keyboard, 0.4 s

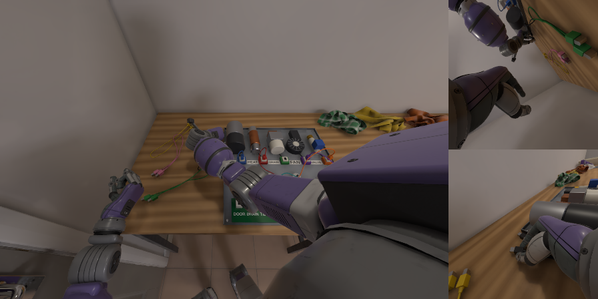R -62 546 567, -25 73 63, 93 0 36, 4, tips 16 32 124, 16 60 125, 7 44 67, -10 41 59. L -322 410 237, -65 -4 76, -76 5 -65, 12, tips 15 -27 124, 15 -66 125, 6 -43 74, -10 -40 66. Base. Head -28 50. Camera 1409, 0 77 64, 100 0 0

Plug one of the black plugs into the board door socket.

R> a3 r69 s5 i1 q1 l1 x4
